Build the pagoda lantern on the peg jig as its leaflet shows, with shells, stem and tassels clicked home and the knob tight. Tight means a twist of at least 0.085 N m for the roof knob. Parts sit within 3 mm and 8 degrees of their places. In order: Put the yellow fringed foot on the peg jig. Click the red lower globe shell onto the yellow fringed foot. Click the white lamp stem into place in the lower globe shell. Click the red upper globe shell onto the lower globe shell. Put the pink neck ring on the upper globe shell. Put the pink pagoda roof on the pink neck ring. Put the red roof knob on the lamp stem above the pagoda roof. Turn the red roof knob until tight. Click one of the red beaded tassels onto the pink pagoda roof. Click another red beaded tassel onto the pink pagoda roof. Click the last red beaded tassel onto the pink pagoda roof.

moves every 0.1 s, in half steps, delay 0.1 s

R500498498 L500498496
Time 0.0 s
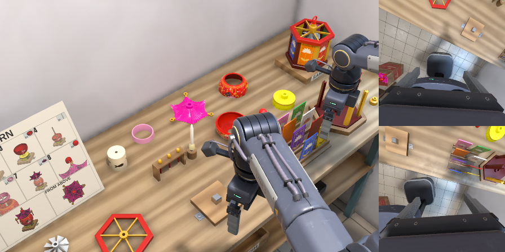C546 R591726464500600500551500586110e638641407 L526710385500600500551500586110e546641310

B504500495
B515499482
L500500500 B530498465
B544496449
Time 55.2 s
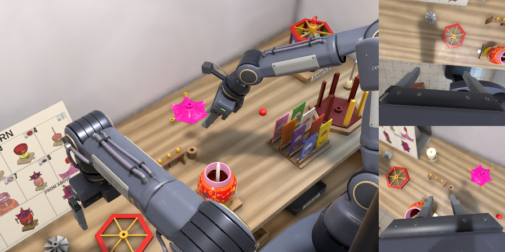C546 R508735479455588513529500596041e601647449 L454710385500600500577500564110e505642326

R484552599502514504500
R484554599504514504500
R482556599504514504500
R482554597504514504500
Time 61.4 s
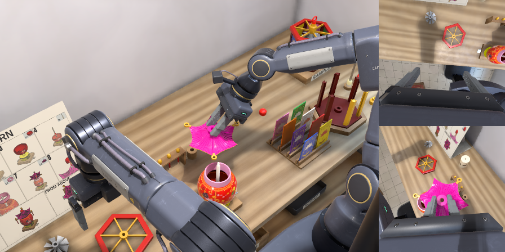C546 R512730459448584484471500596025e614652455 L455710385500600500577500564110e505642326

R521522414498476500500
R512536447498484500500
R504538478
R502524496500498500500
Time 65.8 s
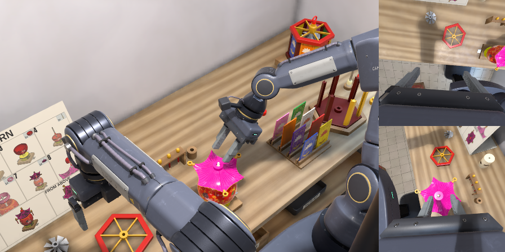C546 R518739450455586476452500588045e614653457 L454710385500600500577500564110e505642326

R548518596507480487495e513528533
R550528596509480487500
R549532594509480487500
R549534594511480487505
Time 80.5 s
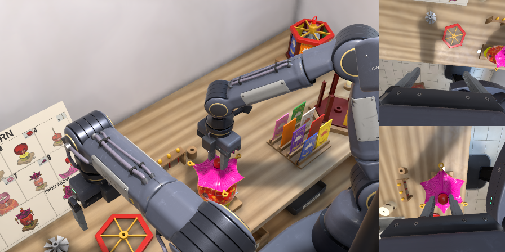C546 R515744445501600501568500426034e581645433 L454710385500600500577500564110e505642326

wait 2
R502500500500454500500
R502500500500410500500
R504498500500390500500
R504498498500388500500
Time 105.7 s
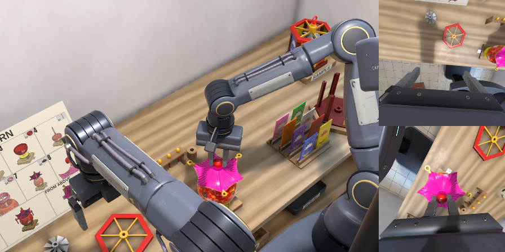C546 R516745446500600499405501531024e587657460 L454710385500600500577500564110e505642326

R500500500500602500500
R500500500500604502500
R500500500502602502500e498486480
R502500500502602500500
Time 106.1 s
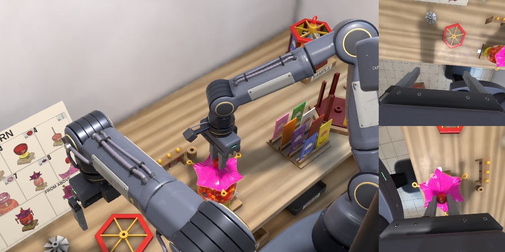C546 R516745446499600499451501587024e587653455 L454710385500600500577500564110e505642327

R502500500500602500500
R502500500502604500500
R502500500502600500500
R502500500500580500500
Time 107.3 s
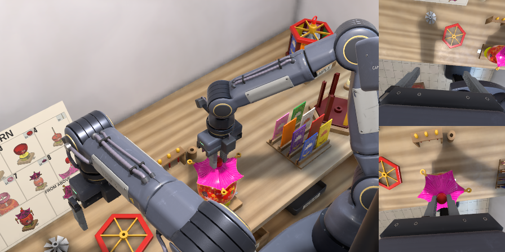C546 R516745446500600501583500556023e584648444 L454710385500600500577500564110e505642327

R502500498500542502500
R502500498500534502500
R500500500500522502500
R502498500500498500500
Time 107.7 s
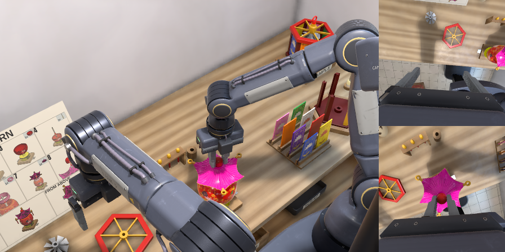C546 R516745446500600501594500533023e584647442 L454710385500600500577500564110e505642327

hold
hold
hold
hold
R502500498500516500500
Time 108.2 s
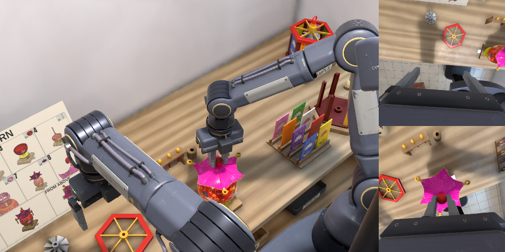C546 R516745446500600501594500535023e584647442 L454710385500600500577500564110e505642326

R502500498500530500500
R502498498500524500500
hold
hold
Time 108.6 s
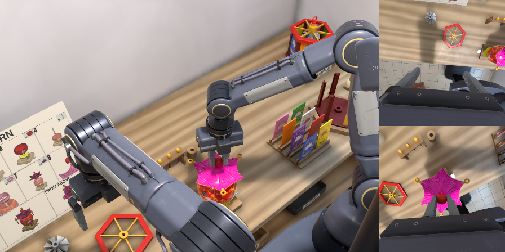C546 R516745445500600501597499523024e583647441 L454710385500600500577500564110e505642326

hold
hold
R502498500500496500500
R502498500500492500500
hold
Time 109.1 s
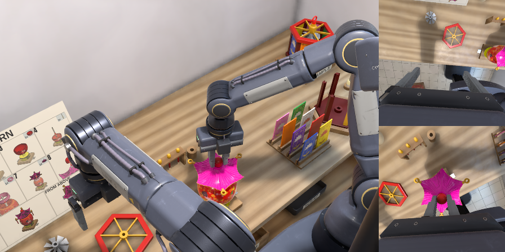C546 R516745446500600500597499525024e583647441 L454710385500600500577500564110e505642326

R502498500502496500516
hold
hold
hold
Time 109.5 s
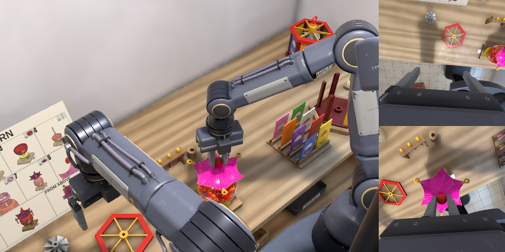C546 R516745446500600501596499527024e583647441 L454710385500600500577500564110e505642326

hold
hold
R502496498500502502500
R502476500500508502500
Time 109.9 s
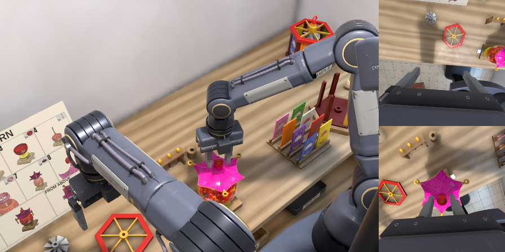C546 R516745446500600501596499527040e583647441 L454710385500600500577500564110e505642326

R500458504500516500484
R483458524500522500500
R465472547500528500500
R451490567498532500500
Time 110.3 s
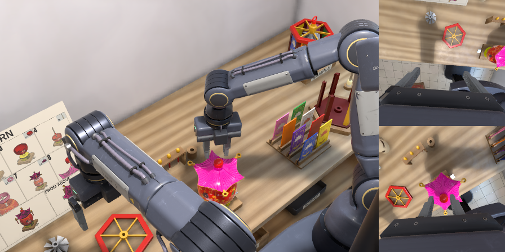C546 R513738449500600501599500515040e585646440 L455709385500600500577500564110e505642326

R444502577500534500500
R441510580500538500500
R442516578500538500500
R446528575502536502500
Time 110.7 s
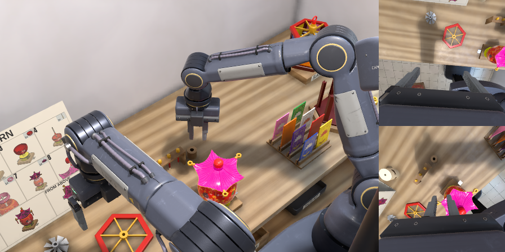C546 R501738465501600500599499489024e574652444 L454710385500600500577500564110e505642326

R449542569502536502500
R458562560502538502500
R465578549500538502500
R476588534500536502500
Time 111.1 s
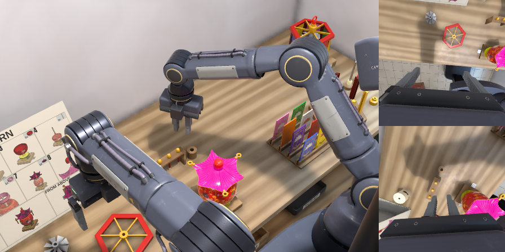C546 R491749479501600500593500462024e561663449 L454710385500600500577500564110e505642326

R486586521502532502500
R495570510502526500500
R500550502500520500500
R502524500
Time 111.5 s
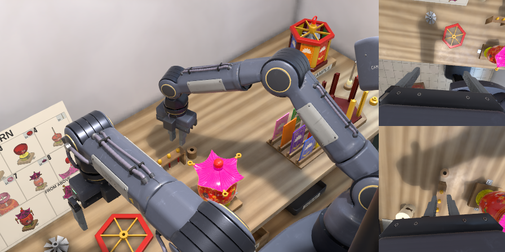C546 R488765483501600500583499444024e552672452 L454710385500600500577500564110e505642326

hold
R502500498
hold
hold
hold
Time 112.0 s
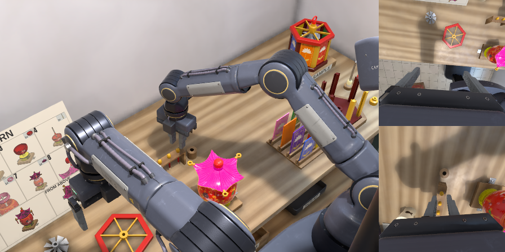C546 R488767483500600500581500441024e551674453 L454710385500600500577500564110e505642326

R502518500
R500536502502498502500e495520514
R502542502
R502532500
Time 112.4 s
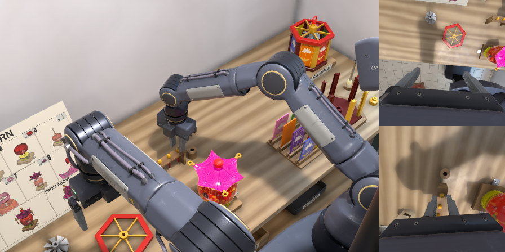C546 R487772483500600501581500442024e551676454 L454710385500600500577500564110e505642326

R502516498
hold
hold
R502498500500500500476
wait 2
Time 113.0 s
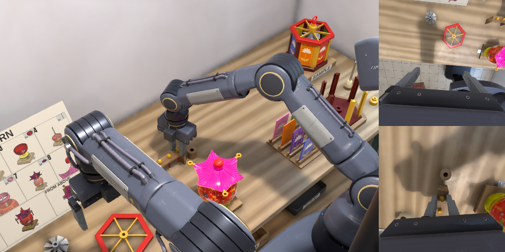C546 R488776483500600501582501442024e550678455 L454710385500600500577500564110e505642326

hold
hold
hold
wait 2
R502476500
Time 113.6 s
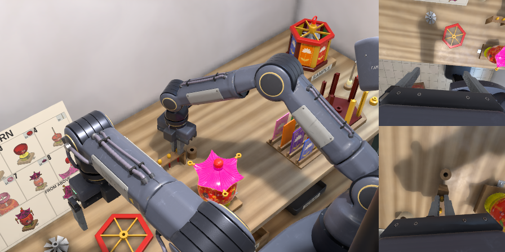C546 R488776483500600501582501442010e550678455 L454710385500600500577500564110e505642326

R502450500
R502432498
R502426498
R506420497
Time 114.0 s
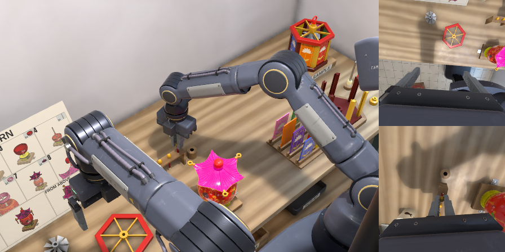C546 R488768483500600501582501442010e552674453 L454710385500600500577500564110e505642326

R515414494
R530412483
R547416473
R566426463
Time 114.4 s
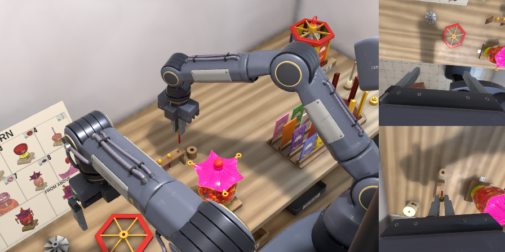C546 R490750482499600501582501442010e558665450 L454710385500600500577500564110e505642326

R577440458
R585452453
R588462451
R592468449
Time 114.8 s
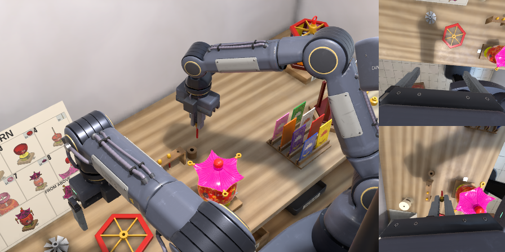C546 R505737473499600501582501442010e573652444 L454710385500600500577500564110e505642326

R590474449
R590480449
R583488454
R560504468
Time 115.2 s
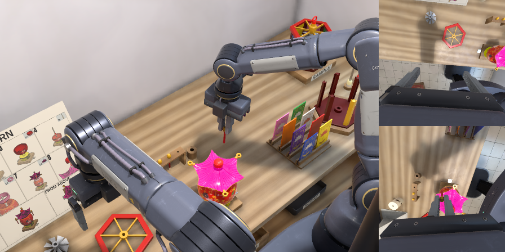C546 R523732463499600501582501442010e592643437 L454710385500600500577500564110e505642326

R534518481
R515516492
hold
R502500498
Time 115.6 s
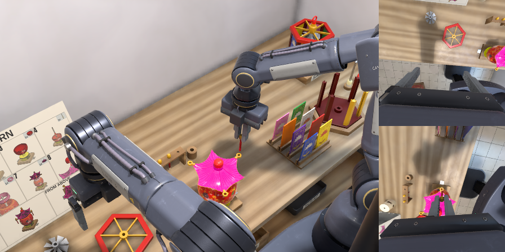C546 R532734458500600501582501442010e599642435 L454710385500600500577500564110e505642327

hold
hold
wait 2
R500510500
R498520500502500500500
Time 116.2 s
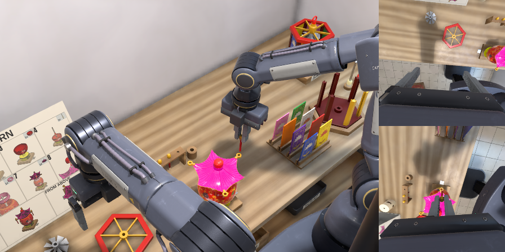C546 R532734458500600501582501442010e599641435 L454710385500600500577500564110e505642327

R500526500
R500528498502500500500
R502534498
R502542498
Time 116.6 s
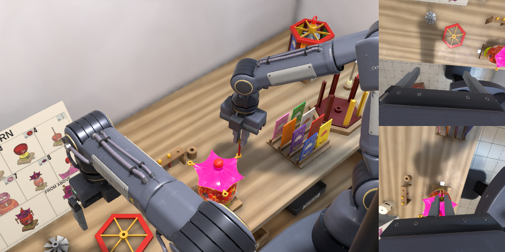C546 R531739458500600502582501442010e596642436 L454710385500600500577500564110e505642327

R502546500
R502542500
R502532498
R502518498
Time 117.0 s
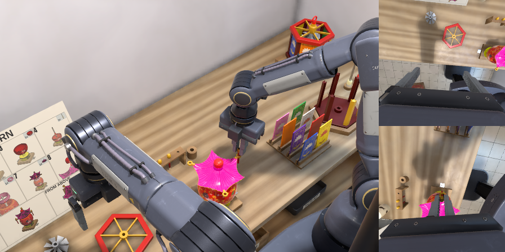C546 R531748458500600502582501442010e591643438 L454710385500600500577500564110e505642326

R502508498
hold
hold
R502500500500500500514
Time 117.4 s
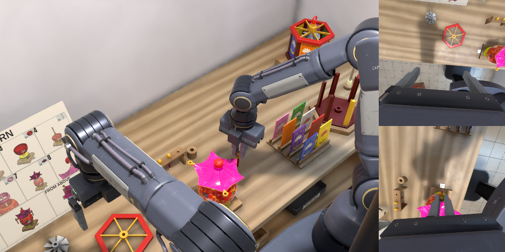C546 R531751458500600502581501442010e590644438 L454710385500600500577500564110e505642326

R502500500500500500513
hold
hold
hold
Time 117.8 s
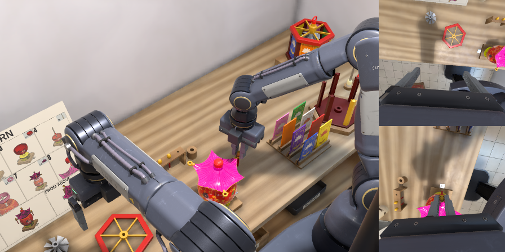C546 R531751458500600502581501442020e590644438 L454710385500600500577500564110e505642326

hold
R502486498 L505506511
R504464500 L511518531
R517450512500496500500 L520530554500500500460
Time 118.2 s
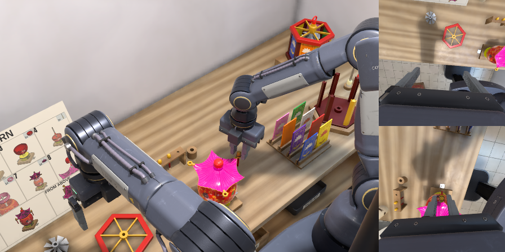C546 R531750458500600502581501442023e591644438 L454710386500600500577500564110e505642327

R537448530500492500500 L526540575500500500460
R559454548500488500500 L529548587500500500460
R572464558500488500500 L529550589
R580468563500488500500 L529552591502500500460
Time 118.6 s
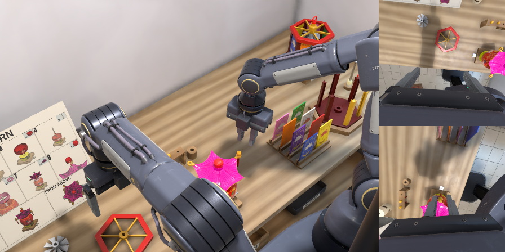C546 R537740464499600502584501446023e601642437 L459718400500600499577500564103e501641338

R580474563500488500500 L529550589502500500460
R578478562500486500500 L527550587502500500460
R576480562500488498500 L527550589502500500464
R565484553500490498500 L527550589
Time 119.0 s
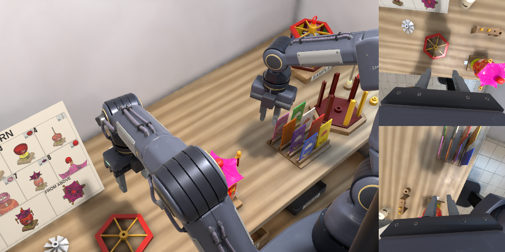C546 R554735477499600502589502455023e612642435 L464729420500600499577500564046e497643354

R550488539500492500500 L529552591
R530492521 L527550589
R513496509502498498500 L529550589
R504498500 L527552589
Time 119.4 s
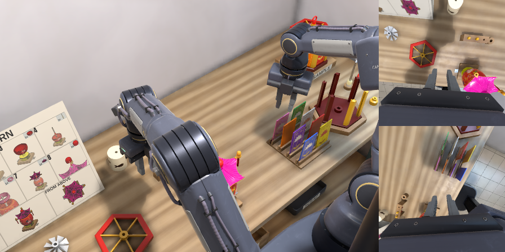C546 R565732486499600501591502460023e616642435 L470740439500600500577500564024e496649372

L525554587
L525554587
L527556587
L527556585
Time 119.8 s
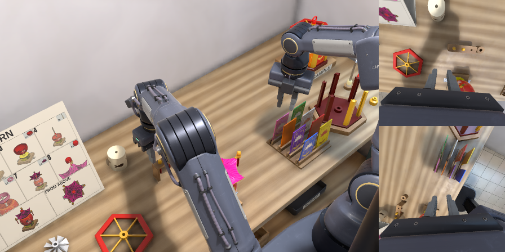C546 R565732486500600502592501460023e617642435 L475751457500600500577500564024e496658390

L524556577
L518552562
L512544541
L506526521
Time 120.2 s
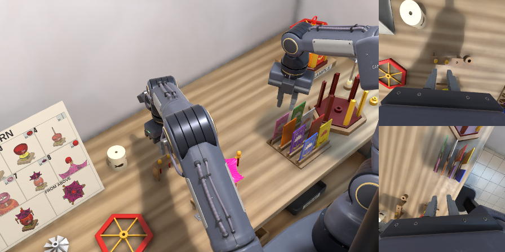C546 R565732486500600502592501460023e617642435 L481764474500600499577500564024e498672405

L501510506
hold
hold
hold
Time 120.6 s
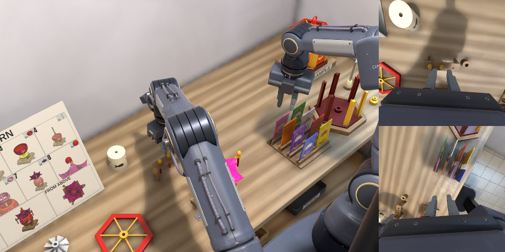C546 R565732486500600502592501460023e617642435 L481767477500600500577500564024e498675408

hold
hold
R498498496
L498498496
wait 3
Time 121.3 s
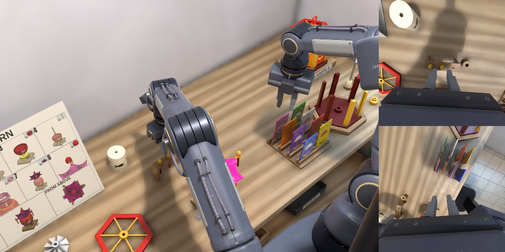C546 R565732486500600502592501460023e617642435 L481767477500600500577500564024e498675408

L500518498
L500538500500502502500
L498542500
L498532500
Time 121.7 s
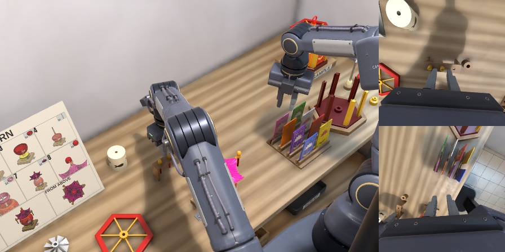C546 R565732486500600502592501460023e617642435 L481771477500600500577500564024e498677409

L500516498500500500500
hold
L500498498
L500498498500500500476
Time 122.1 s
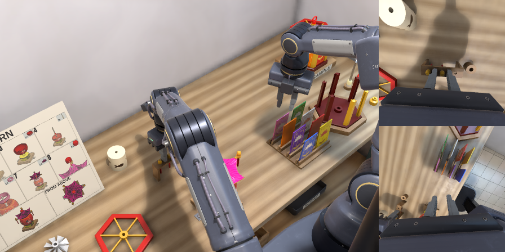C546 R565732486500600502592501460023e617642435 L481776477500600500577501563024e498679411

hold
hold
L500500498
hold
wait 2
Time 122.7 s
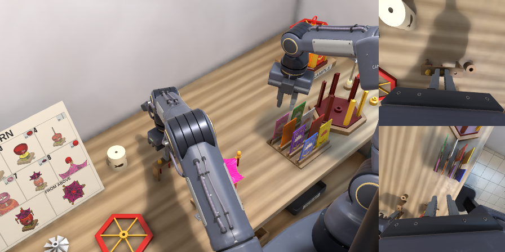C546 R565732486500600502592501460023e617642435 L481776477500600499577501563011e498679411

hold
L500474496
L500448496
L500430498
L500424496
